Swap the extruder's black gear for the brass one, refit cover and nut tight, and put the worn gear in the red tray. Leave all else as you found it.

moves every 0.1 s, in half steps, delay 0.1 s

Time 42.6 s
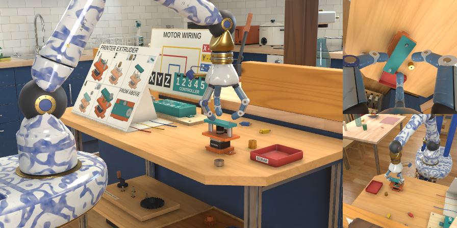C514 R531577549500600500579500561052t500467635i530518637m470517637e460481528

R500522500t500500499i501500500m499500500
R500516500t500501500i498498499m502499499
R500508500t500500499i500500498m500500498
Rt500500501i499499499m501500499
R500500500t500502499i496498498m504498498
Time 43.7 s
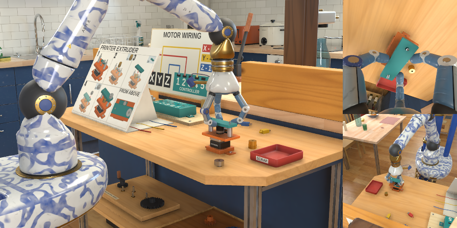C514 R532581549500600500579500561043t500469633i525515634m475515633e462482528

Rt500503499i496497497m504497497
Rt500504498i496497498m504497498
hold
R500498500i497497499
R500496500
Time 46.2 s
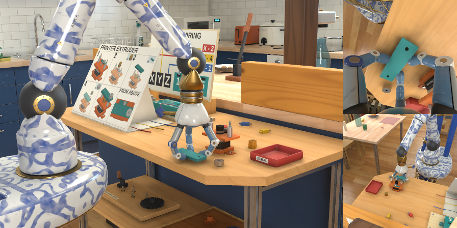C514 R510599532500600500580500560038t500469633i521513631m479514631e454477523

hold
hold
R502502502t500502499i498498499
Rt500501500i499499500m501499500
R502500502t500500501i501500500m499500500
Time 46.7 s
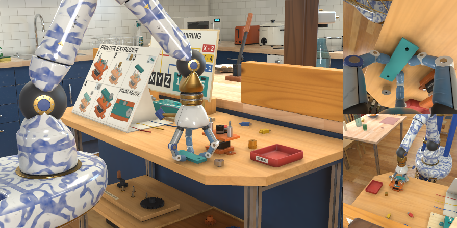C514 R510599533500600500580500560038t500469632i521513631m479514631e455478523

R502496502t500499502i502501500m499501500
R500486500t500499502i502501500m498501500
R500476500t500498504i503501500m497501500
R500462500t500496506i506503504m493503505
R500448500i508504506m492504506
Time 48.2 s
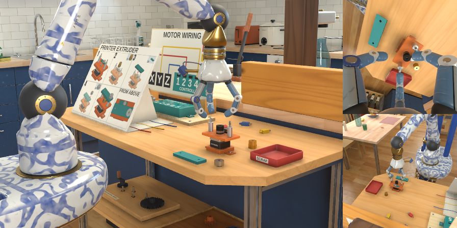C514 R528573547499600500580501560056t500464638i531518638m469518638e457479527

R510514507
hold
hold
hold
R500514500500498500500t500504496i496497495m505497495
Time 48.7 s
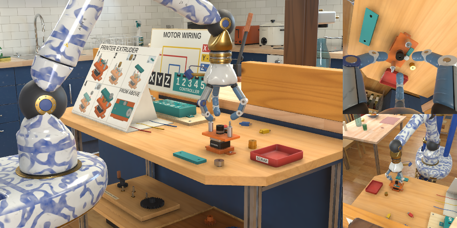C514 R530575548500600500580500560056t500464638i531518638m469518638e458480527

R500530498t500511495i491495495m510495495
R500536498500498500500t500502499i499499500m502499500
R500532500500496500500t500501499i498499500m502499500
R500526500t500497499i499500499m500500499
R500518500t500505497i496498497m503498497
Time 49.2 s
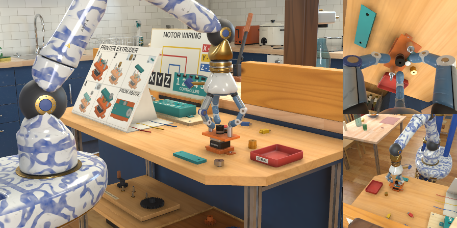C514 R530583548499600500578500562045t500469635i527515635m474515635e461482528

R500508500t500498501i500500498m499500498
Rt500503498i497498497m503498497
Rt500501500i497498500m503498500
Rt500504498i499500500m501500500
Rt500504498i498499499m502499499
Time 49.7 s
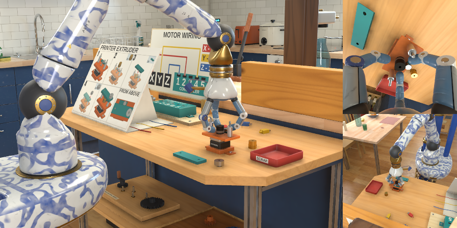C514 R530584548500600500578500562037t500472633i522513632m477513632e462482529

Rt500503500i498499500m502499500
R500500500500502500500t500504501i496498501m504498501
R500502500500504500500t500503501i497498501m503498501
Rt500504500i496498500m504498500
R500498500t500504500i496497500m504497500
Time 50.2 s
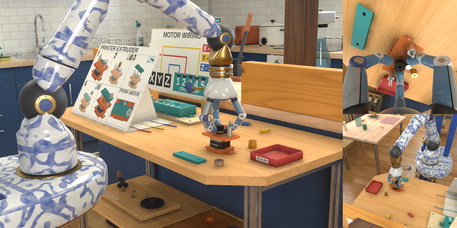C514 R530585548500600500579500561029t500477633i519511633m481511633e462482529

Ri496497500m504497500
Rt500503500i496497500m504498500
Rt500504500i496498500m504498500
Rt500504500i499500500m504498500
R500494500t500500499i498499499m501499499
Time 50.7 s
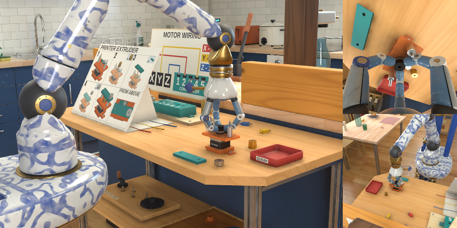C514 R530584548500600500579500561019t500482633i515508633m485508633e462482529

R500488500t500501498i495497497m504498497
R500480500t500502497i494496496m505497496
R498474500
R498468498
R504462496
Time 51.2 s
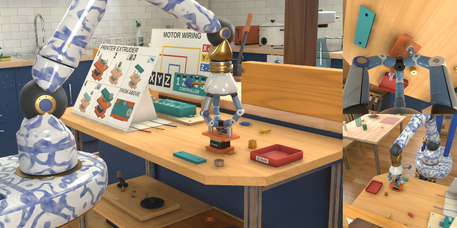C514 R530580548500600500579500561017t500482632i514507632m486507632e459481528

R519458489t500503498i494497496
R536464479500506500500t500504498i493497496m506497496
R559480464500518500500
R578492454500530500500
R584498448500540500500
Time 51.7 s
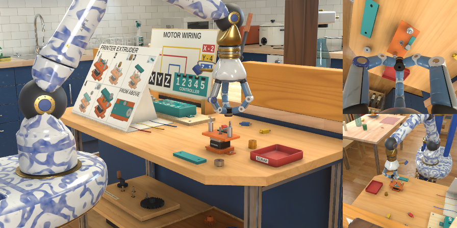C514 R540571542500600500584500554017t500482632i514508632m486507632e466484527

R582502450498546498500
R580514452498548498500
R571530457500544498500
R546552471500534498500
R519564487500524498500
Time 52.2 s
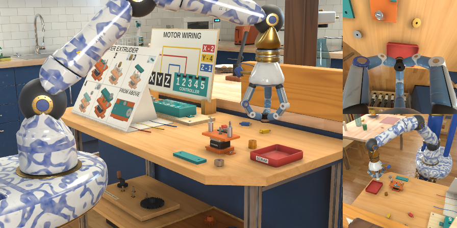C514 R561576529499600500599501515017t500482632i514508632m486507632e482498526

R506554498
R502534500
R498516500
hold
hold
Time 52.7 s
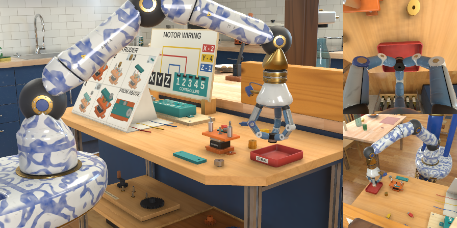C514 R562586528500600500600500508017t500482632i514508632m486507632e484500526

R502516502
R502532502
R502538500
R502536500
R502526500i494496496m507498496
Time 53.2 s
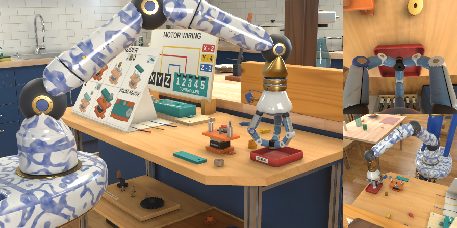C514 R562593529500600500600500508017t500482632i514508632m486507632e486503527

R500514500
R500506500
hold
hold
R498498500
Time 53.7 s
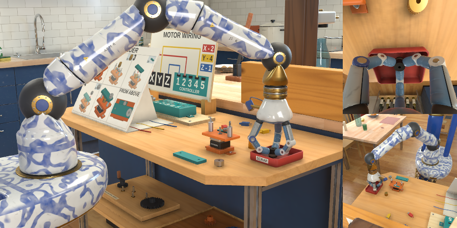C514 R563596529500600500600500508017t500482632i514507632m487508632e487504527

hold
Rt500503499i495497497m505498497
R500498500500504500500t500501500i498499499m502499499
R500498500500506500500t500499500i501500500m499500500
R500496500i501501500m499501500
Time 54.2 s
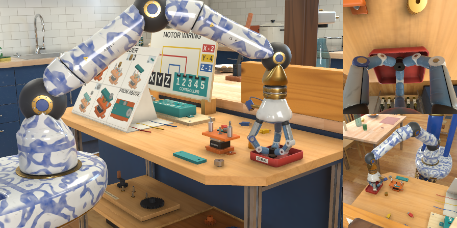C514 R562596529500600500600500506018t500482632i515507633m486508632e487504527

R500492500t500498500i501501500m498501500
R500484500t500497499i502501499m498501499
R500476500t500494500i506504500m494503500
R500472500t500490501i510506500m490506501
R500468500500502500500t500493501m491505501
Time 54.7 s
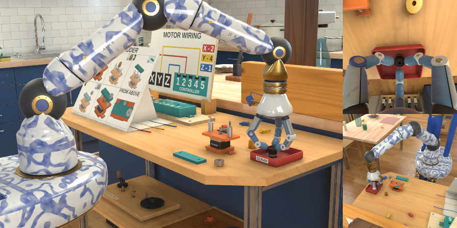C514 R562591529500600500600500505031t500475632i521511633m480511632e486502527

R498460504500510500500
R495450510500520500500i502502500
R485450535498536500500m499501500
R475462560498548500500
R468480580500552500500
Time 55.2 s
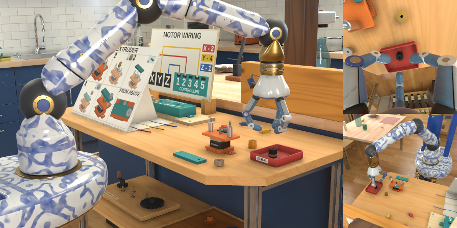C514 R559580536500600500598500480043t500471633i526515633m474515633e480497531

R466500582500550500500
R471526568500538500500
R480546549500522500500
R490546525
R497534508502502500500
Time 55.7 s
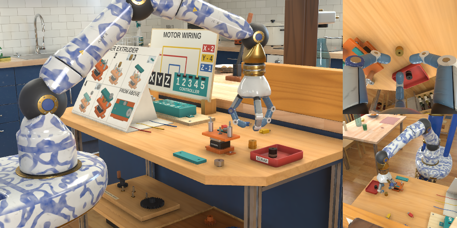C514 R553587552500600499588500452043t500471633i526515633m474515633e477497540

R500518500
R500506498500500500500
R500500500
hold
R500502500t500504500i497499500m503499500
R500512502t500506500i496498500m505497500
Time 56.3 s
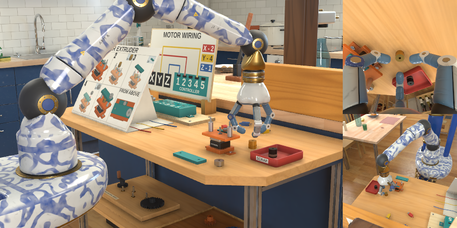C514 R553589552500600500588500452043t500471633i526515633m474515633e478498540

R500524502i496497500
R500530502t500504500i496497500m504497500
R500528500t500503500i496497500m505497500
R500522500i496498500
R498516500t500503500i495498500m505497500
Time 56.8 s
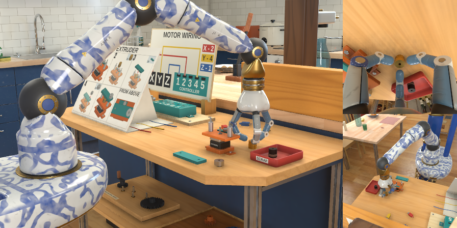C514 R553596552500600500588500452028t500478633i520511633m481511633e479500541

Rt500503500i495498500m505497500
R500502500t500504500i496497500m505497500
Rt500504500i496497500m505497500
Rt500504500i500499500m500500499
R500496500t500500499i498499499m503499498
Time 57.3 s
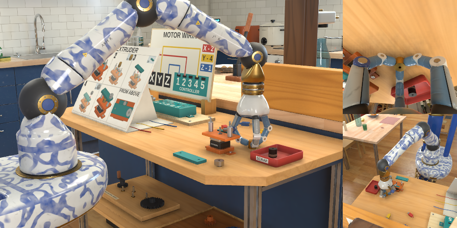C514 R553597552500600500588500452018t500482633i515508633m486508634e480501541

R500492500t500502497i495497496m506497496
R500484500t500503496i492496494m508496495
R500476500t500503498i494497496m505497497
R500464500m505498497
R500450500500498500500
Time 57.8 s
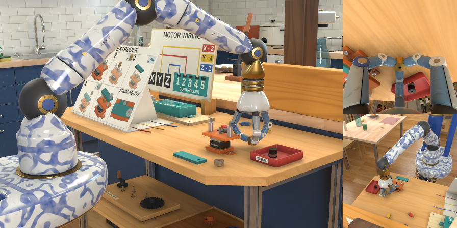C514 R553593552500600500588500452017t500483632i515508632m487507632e478499540

R500432500500486500500t500503498i493497496m506498496
R496420498500468502500t500504498m507497496
R484422497500444502500i492497496
R470436494500422502500
R455458491500412502500
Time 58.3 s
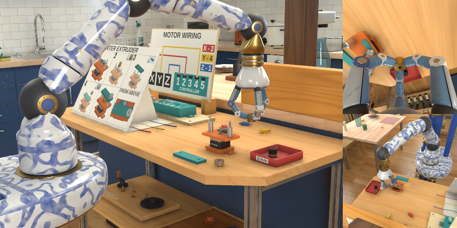C514 R551575552500600500598500482016t500483632i514508632m487507632e472491536

R441478489500410502500
R431494489500412502500
R429502489500420502500
R441512489500448502500
R458522493500478502500
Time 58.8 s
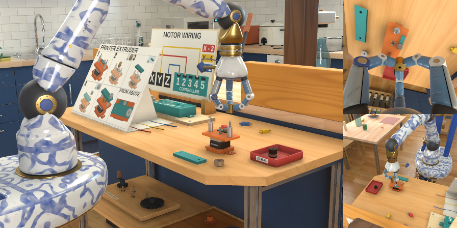C514 R534571549501600500582500557016t500483632i514508632m487507632e459480528

R480524496
R494520500
hold
R500504500
hold
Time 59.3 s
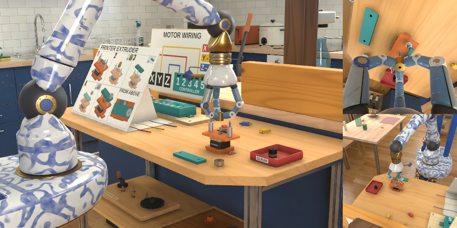C514 R530576548500600500579500561016t500483632i514508632m487507632e458480528

hold
hold
R500502500502500496500
R502508500502500494500
R502510500500500496500
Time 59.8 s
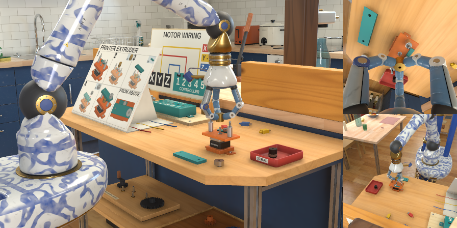C514 R530577548502600501579498561016t500483632i514508632m487507632e458480528

R502510500
R500510500i493496496m508498496
R498508500
R500508500
R500510500
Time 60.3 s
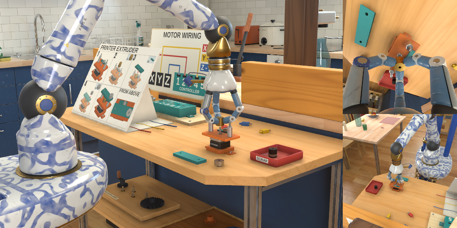C514 R530580548502600500579498561016t500483632i515508632m487507632e459480528

R500510500
R500508500
R500510500
R500510500
R500510500
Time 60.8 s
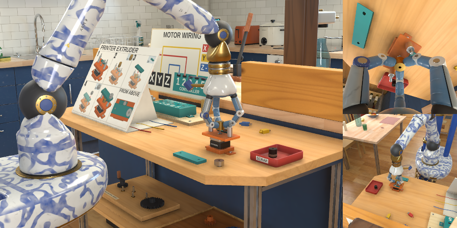C514 R530583548503600500579498561016t500483632i515508632m487507632e460481529

R500510500
R500510500
R500510500
hold
hold
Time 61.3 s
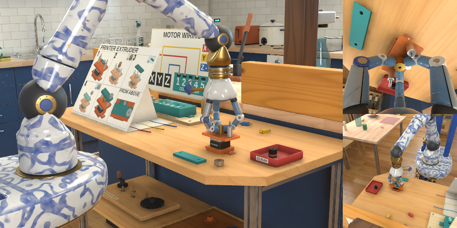C514 R530585548502600500579498561016t500483632i515508632m487507632e461482529

R500500500500498500500t500503498i494497496m505498497
R500500500500494500500t500501500i498499499m502499499
R500496500t500499500i501500500m499500500
R500492500t500498500i501501500m499501500
R500482502t500498500i501501500m499501500
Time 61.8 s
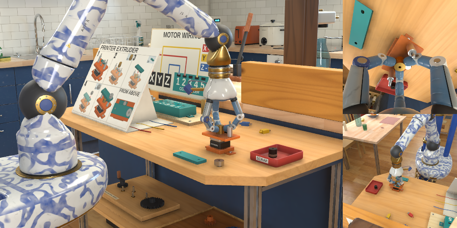C514 R530584548503600501578498563019t500481632i516508633m486507633e460481529

R500472500t500498500i502501500m498502500
R498464500t500494500i505503500m494504500
R496460498t500489500i509505500m489507500
R483456487t500487504i513508504m486508504
R462458471t500489505i511507505m488507505
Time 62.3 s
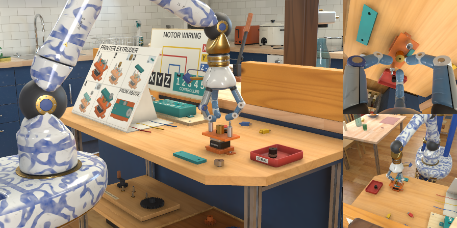C514 R529575547503600501578498563040t500471633i524513633m476514634e455478527

R439472453500502502500
R424494442
R426526444500502504500
R437554453500504506500
R466576473
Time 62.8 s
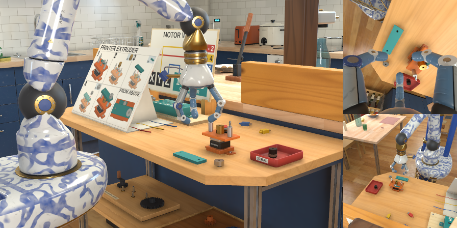C514 R511577534501600501579499561055t500464638i531518638m469518638e442473520

R489586491
R498570500
R500548500
R500522500
R500506500
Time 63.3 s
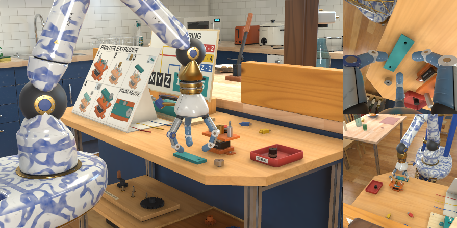C514 R510593532500600500579500561056t500464638i531518638m469518638e450475522

hold
hold
R500512500500498500500t500503496i497498495m503498495
R498524498500494500500t500503498i498499499m502499499
R500526498t500505498i495497499m505497499
R500522500t500501499i500501500m500501500
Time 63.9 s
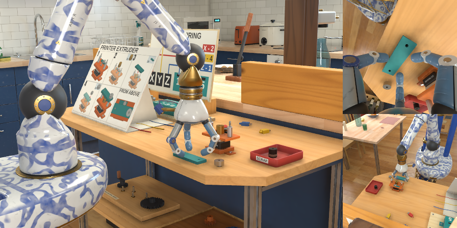C514 R510597532500600500578500563050t500467635i529516636m471516636e453477523

R500516502t500500501i497498498m503499498
R500508500t500501501i496498497m504498497
Rt500502500i495497497m505497497
R500504500t500503499i496498497m504497497
Rt500504497i497498498m503498498
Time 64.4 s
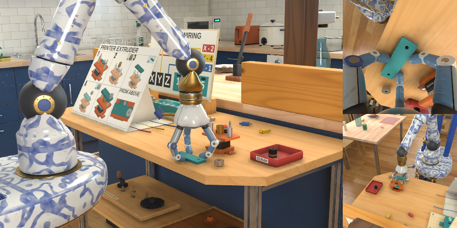C514 R509599532500600500578500563042t500468634i524514632m476514632e454477523

Rt500503497i499499499m501499499
Ri499499499m501499499
R500502500500502500500t500503498i497498499m503498499
R500504500t500504499
hold
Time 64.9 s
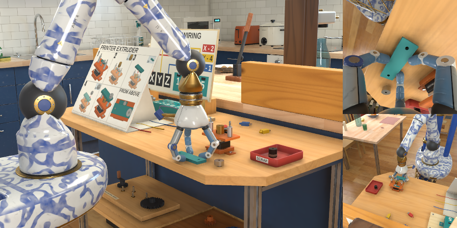C514 R510599532500600500578500562039t500469632i522514631m478514631e454477523

hold
Ri499497499
hold
R500498502
R500494500
R500486500
R500476500
R500462500
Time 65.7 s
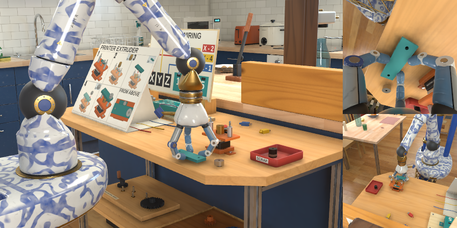C514 R509596532500600500578500562038t500470633i521514631m479514631e452477523

R500448500
R500428500
R504414502
R519416513500502500500
R536428527
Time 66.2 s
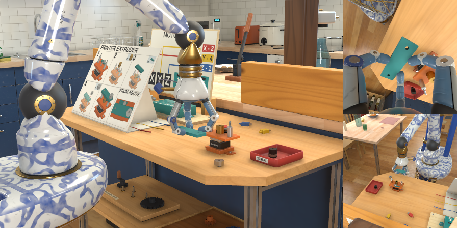C514 R511577533501600500579499562038t500470633i522514631m479514631e442473520

R557456542500502502500
R572484554t500504498m501497499
R574502558
R564508551
R544514533500500498500
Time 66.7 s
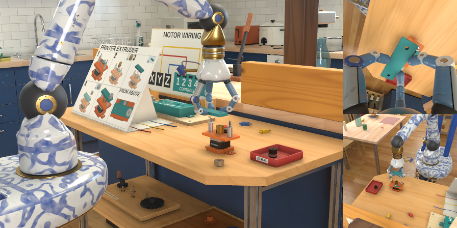C514 R528572547499600500579501561038t500470632i521514631m479514631e456479527

R527518518
R511512509
hold
R500500500
hold
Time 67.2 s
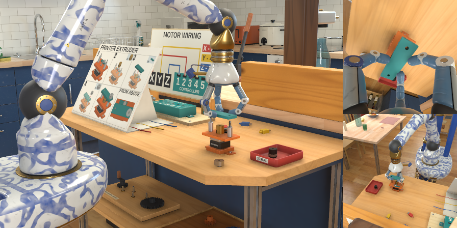C514 R531574549500600500579500561038t500470632i521514631m479514631e459481529

hold
R502504500500504498500
R504508498
R502510498498502498500
R500510500
R500510500
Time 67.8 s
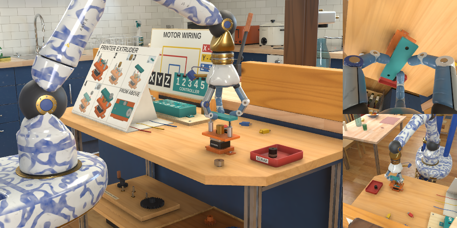C514 R532576549501600500580499559038t500470632i521514631m479514631e459481529

R500510500
R500512500
R500512500
R500510500
R500508500
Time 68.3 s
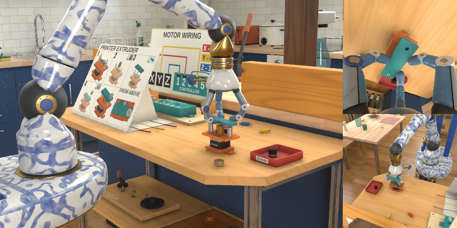C514 R532579549501600500580499559038t500470632i522514631m479514631e460482530

R500506500
R500500500
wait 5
R502500500t500503499m501498499
R502500502t500501500i500499500m500499500
R502498502t500500501i501500500m499500500
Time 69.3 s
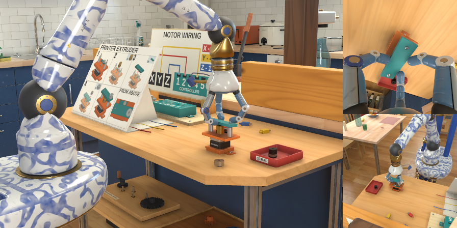C514 R532580549501600500580499559038t500470632i521513631m479514631e461482530

R502494502t500499501i501501500m499501500
R502486500t500499501i502502500m498502500
R500476498t500499503i503502500m497502500
R497464484500496502500t500496506i506503504m494503504
R493460465500486502500t500497503i507504506m492503506
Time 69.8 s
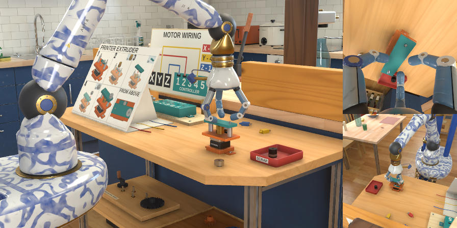C514 R532576549501600500580499560043t500467635i523515631m477515631e459480528

R489472437500454502500i506503506m493503506
R485488413500420502500i504502503
R485496409500404502500t500499500i502501502
R486500415500400502500
R486516419500398502500
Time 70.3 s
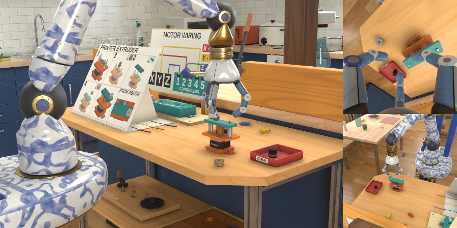C514 R529571529501600500531500595056t500464638i531518637m469518638e454477518

R486538425500404502500i501500500m499500500
R492564451500428502500
R498580480498458500500
R500570496498480500500
R498548500
